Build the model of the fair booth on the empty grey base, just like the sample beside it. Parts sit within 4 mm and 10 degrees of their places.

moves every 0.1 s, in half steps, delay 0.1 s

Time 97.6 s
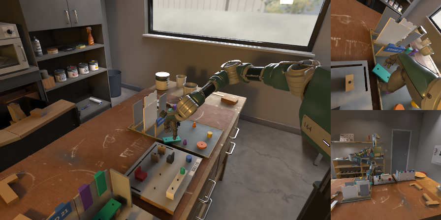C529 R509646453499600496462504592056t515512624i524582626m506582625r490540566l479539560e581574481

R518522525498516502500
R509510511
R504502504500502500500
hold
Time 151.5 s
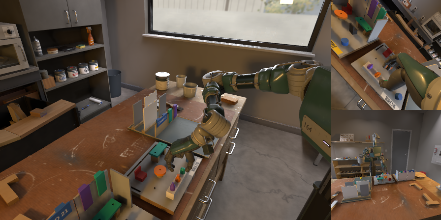C529 R517635388502600498401503516038t515520624i524573625m506573625r490540566l479539560e563579469

R553510588502478500500
R553510588502478500500
R553510590500478500500
R551510590500478500500
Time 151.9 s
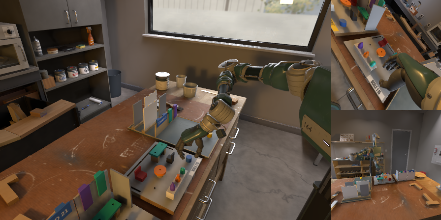C529 R528637408502600499400502499038t515520624i524573625m506573625r490540566l479539560e588569485

R553510590500478500500
R551510590500478502500
R551510590500478502500
R551510590500478500500
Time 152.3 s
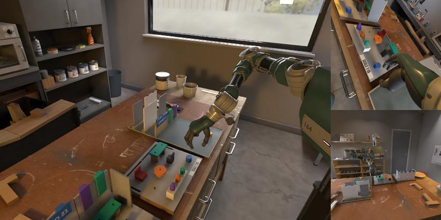C529 R539640428501600500402501483038t515520624i524573625m506573625r490540566l479539560e614555491

R553510590500478500500
R551510586500478500500
R537506565500484500500e543450491
R523504542500490502500
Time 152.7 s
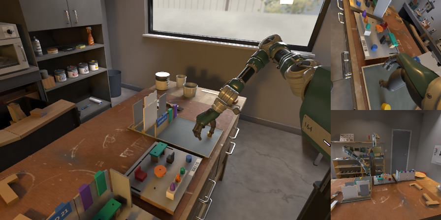C529 R550642448502600500406502467038t515520624i524573625m506573625r490540566l479539560e628542489

R518504529500492500500
R518504527500492500500
R518504529500492500500
R518504529500492500500
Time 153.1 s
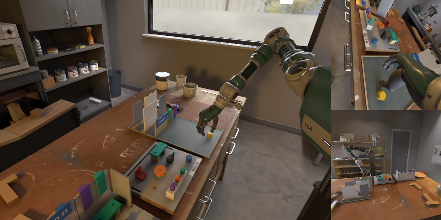C529 R554642455501600500408501461038t515520624i524573625m506573625r490540566l479539560e627534488

R516506525
R513508517502496500500e443458490
R513506513500496502500e447466490
R513506515500494500500e457476491
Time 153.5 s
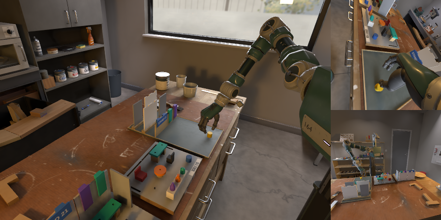C529 R557643461501600501410501457038t515520624i524573625m506573625r490540566l479539560e616524486

R513506515500494500500e469486494
R515506515500496500500e476490496
R515504517500496500500e480492496
R515508517500496500500e482496497
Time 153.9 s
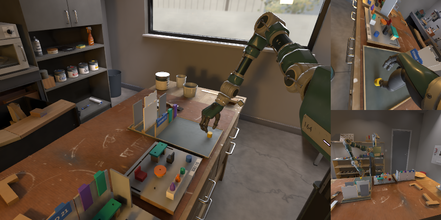C529 R558644464500600500411500454038t515520624i524573625m506573625r490540566l479539560e612522485

R513514517500496500500e482506501
R511518513500496500500
hold
hold
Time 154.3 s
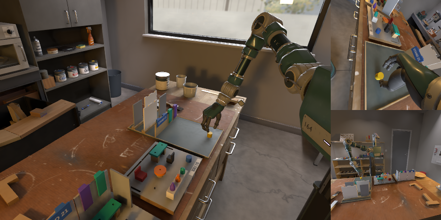C529 R561647468500600500413500451038t515520624i524573625m506573625r490540566l479539560e610523485

R502498498
hold
hold
R500516498502498500500
R500530498
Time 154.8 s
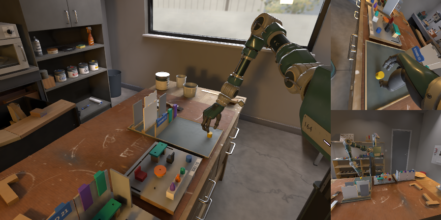C529 R561648469500600500413501451038t515520624i524573625m506573625r490540566l479539560e609525486

R500536498
R502530498
R502518496502500502500
hold
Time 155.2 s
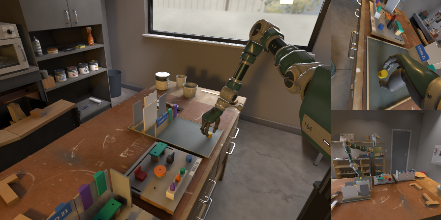C529 R561655469501600501413501451038t515520624i524573625m506573625r490540566l479539560e611531488

hold
hold
Rt500502500i499498500m501498500
Rt500508500i499492500m501493500
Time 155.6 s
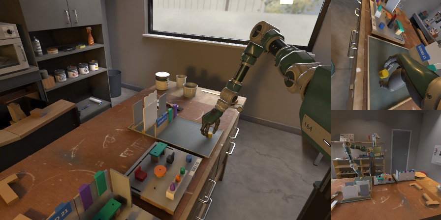C529 R561655469500600502413501451038t515520624i524573625m506573625r490540566l479539560e611532488

Rt501502500i500498500m500498500
Rt501505500i500498500m500499500r500500499l500500499
Rt500501500i500499500m500499500r499500500
Rt500503500i500496500m500496500r499500500
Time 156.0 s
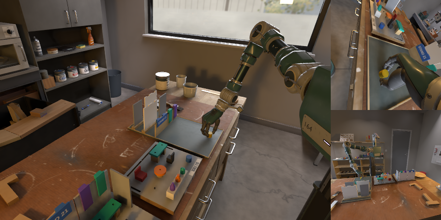C529 R561655469500600502413501451028t515526624i524569625m506569625r490540566l479539559e611532488

Rt500504500i500496500r500500501
Ri500496500m500496500r501500500
Rt500499500i500501500m500501500
Rt500505499i500498500m500498500r500500499
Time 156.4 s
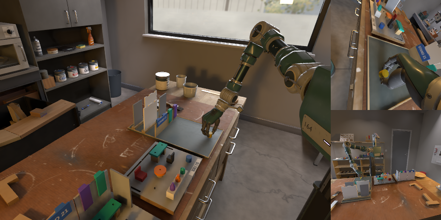C529 R561655469500600502413501451022t515528624i524565625m506566625r490540566l479539559e611532488

Rt501510497i499495498m500496498r500500497l501501498
Rt501514496i499493498m500493498
Rt501512497r500500497l501500497
Rr500500497l500500498
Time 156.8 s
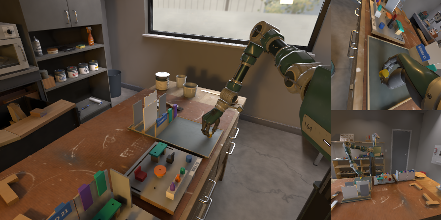C529 R561655469500600502413501451019t515531624i524564625m507565625r490540563l479540557e611532488

Ri499493499r500500497l500500498
Rr500500497l500500498
Rr500500497l500501498
hold
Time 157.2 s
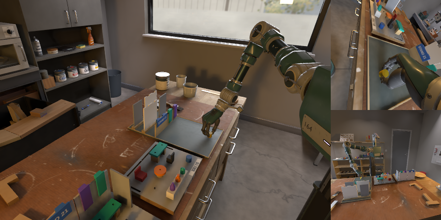C529 R561655469500600501413501451019t515531624i524564625m507564625r490540560l479540554e611532488

Ri499494498r500501498l500501498
hold
Re508508501
Rr499501499l500501499e522512504
Re522512504
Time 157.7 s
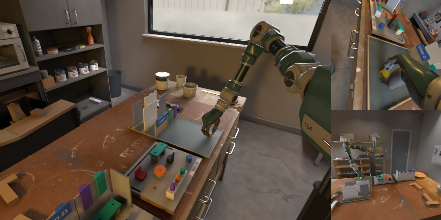C529 R561655469500600502413501451019t515531624i524564625m507564625r491541558l478541552e614533488

Re518512503
Rr500501499e518512503
Re518510503
R500498496e510508501
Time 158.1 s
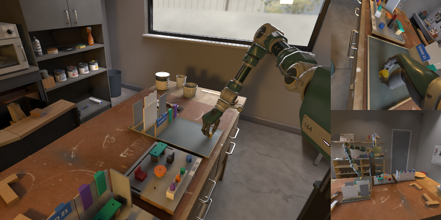C529 R561655469500600502413501451019t515531624i524564625m507564625r490542556l478542551e618535489

R497486490500502500500e510498499
R490472481500506500500e512486497
R473466462500514500500e518498499
R457468439500522500500e530524504
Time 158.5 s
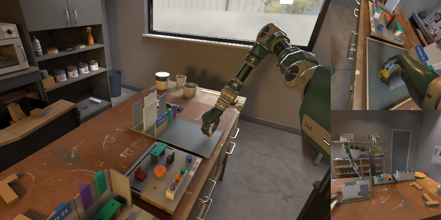C529 R560652467500600502412501452019t515531624i524564625m507564625r490542556l478542551e620534489

R448470424500526500500e527546508
R444474420500530500500e505558510
R439476417500532500500
R435474415500532502500
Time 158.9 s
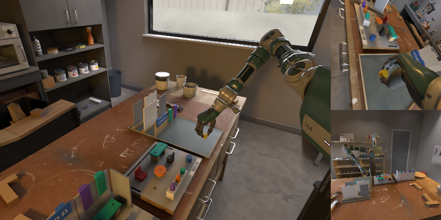C529 R549646453500600501405501470019t515531624i524564625m507564625r490542556l478542551e624542490

R435474413500532502500
R437476413500534500500
R437480413502534500500
R437482415502534502500
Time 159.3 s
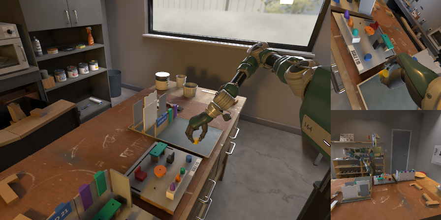C529 R534640432500600500400500497019t515531624i524564625m507564625r490542556l478542551e605562490

R435486415502534502500
R437490413500532500500e377570445
R437494411500532500500
R437496413502532502500
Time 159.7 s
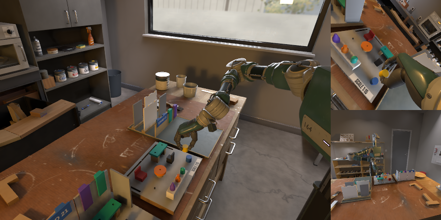C529 R519638414500600500402500522019t515531624i524564625m507564625r490542556l478542551e578578479

R437498413502534502500
R437498413500534502500e398534400
R437502413500532500500e408524397
R435506413500532502500e421524390
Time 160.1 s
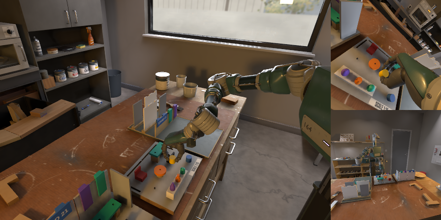C529 R505638395500600501411499546019t515531624i524564625m507564625r490542556l478542551e556587457

R442520420500530502500
R452538432500524502500
R470548454500516502500
R488544479
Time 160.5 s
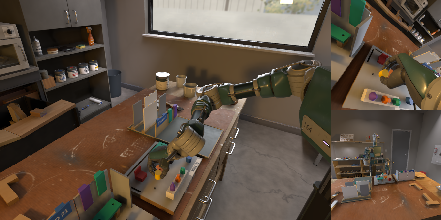C529 R493644379500600501422499563019t515531624i524564625m507564625r490542556l478542551e547593438

R498528494500502500500
R502512498
hold
hold
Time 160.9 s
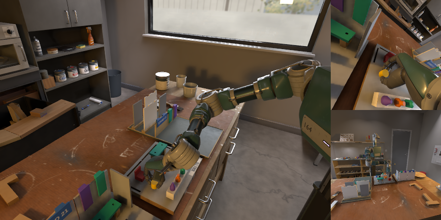C529 R492649378500600501423499564019t515531624i524564625m507564625r490542556l478542551e547595436

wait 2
R502502500
R502508498
R504510498
R504510498
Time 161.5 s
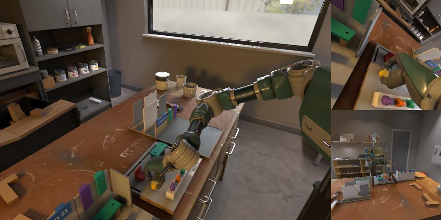C529 R492650378500600501423499564019t515531624i524564625m507564625r490542556l478542551e548596436

R502510498
R502510498
hold
hold
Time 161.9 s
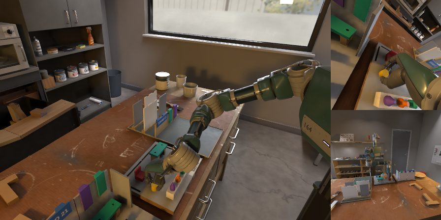C529 R492652378500600501423499564019t515531624i523564625m507564625r490542556l478542551e548597436

hold
Rt501508498i500496499m499496499
Rt500502500i500499500m500499500
Rt500499500i500501500m500501500
Rt500499500i500501500m501501500
Rt500498500i500502500m500502500
Rt500498500i500503500m500503500
Rt500494500i500506500m500506500r500499502l500499501
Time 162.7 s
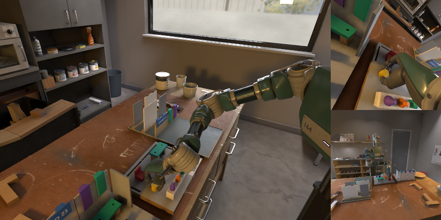C529 R492652378500600501423499564023t515528624i524566625m507567625r490542556l478542551e548597436

Rr500500504
Rm500503500r500499503l501498505
Rt500498500r500499506l501499503
Rl500499503
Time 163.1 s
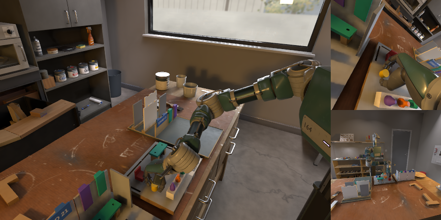C529 R492652378500600501423499564034t515523624i524571625m507572625r490541560l478540554e548597436

Rr500499505l500500502
Rr500500502
Rr500500502l501500502
hold
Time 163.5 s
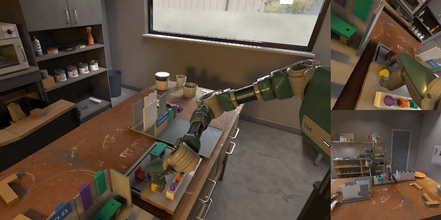C529 R492652378500600501423499564035t515522624i524572625m507572625r490540566l479539558e548597436

R502496498l500500502
R502494498
R502486498e494488504
R502478500
R502476500
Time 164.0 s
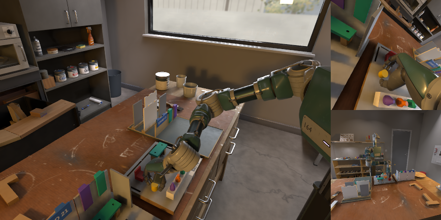C529 R492650378500600501423499564035t515522624i524572625m507572625r490540566l478539559e547595436

R502478498
hold
hold
hold
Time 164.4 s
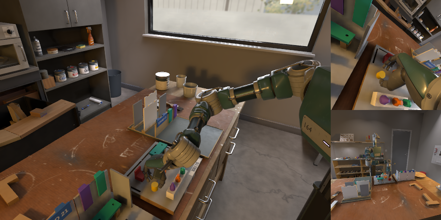C529 R492647378500600501423499564035t515522624i524572625m507572625r490540566l478539559e547594437

hold
R502496500i500499500
R499486510t500504500i500495500m500495500
R494472527
R488464553500498500500t500504500i500495500m500495500
R482462580500496500500t500504500i500496500m500496500
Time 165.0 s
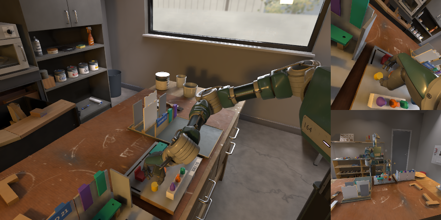C529 R491643382500600501423499564027t515526624i524567625m507568625r490540566l478539559e548591442

R477464596500494500500m500497500e526462574
R474466600m500499500e530460574
R474468600500496500500t501506499i499496499m500496499r500500498l501500499e533464568
R476468600500494500500t500501500i500499500m500499500r499500500l501500500e537468561
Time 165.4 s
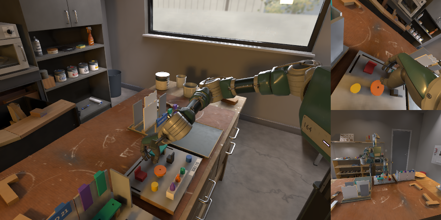C529 R486636403500600501421499561021t515529624i524564625m507565625r490540566l478539559e554583457

R476468600500494500500t501505499i500497499m500497499r500500499e539468557
R476468602500496500500t500498501i500502501m500501501r500500501e538468551
R474468602500496500500i500502500e536472543
R474468600500496500500e533472538
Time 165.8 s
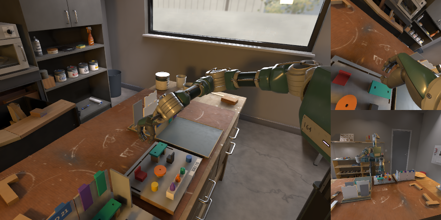C529 R480629426500600500419500558016t515531624i524562625m507563625r490540566l479539559e563577469

R476470600500496500500m500501500
R474468600502496502500
R476468600502496502500
R476468600500496500500
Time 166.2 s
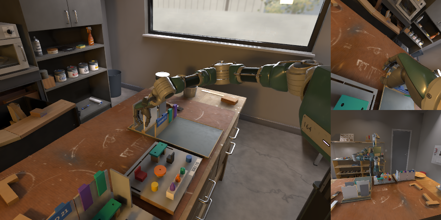C529 R474623448500600501417500555019t515530625i524564625m507564625r490540566l479539559e569572475

R476468602500496500500
R474468602500494500500
R474468600e500480504
R476470600502496502500
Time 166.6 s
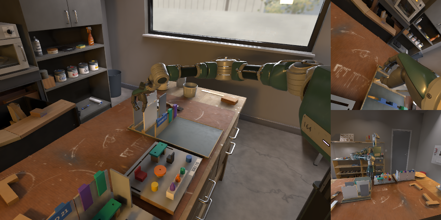C529 R468616470501600500415501552019t515530625i524564625m507564625r490540566l479539559e570568477

R478480598502496502500
R481494588500496500500
R486514557
R494524525502498502500
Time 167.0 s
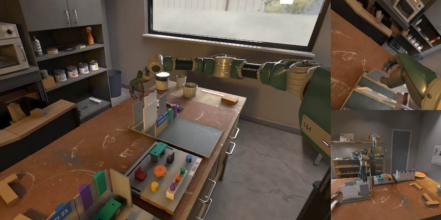C529 R463614490501600499413501550019t515530625i524564625m507564625r490540566l479539559e567567475

R500518504
hold
hold
hold
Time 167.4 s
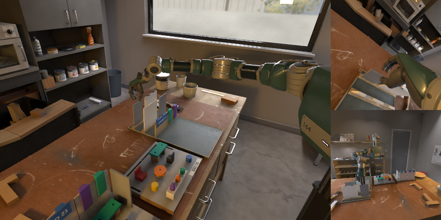C529 R462617492500600500413500549019t515530625i524564625m507564625r490540566l479539559e567568475

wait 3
R504498496
hold
R504498496
hold
hold
R504514498498500500500
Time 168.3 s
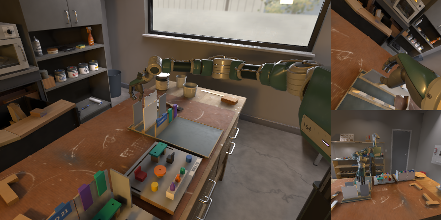C529 R462617492500600500413500549019t515530625i524564625m507564625r490540566l479539559e567568475

R504530498
R502534496
R502530496
R504516498500502500500
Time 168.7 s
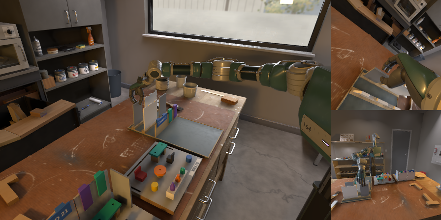C529 R462624492500600499413500549019t515530625i524564625m507564625r490540566l479539559e567571474

R504504498
hold
hold
Rt500506500i500496500m500495500
hold
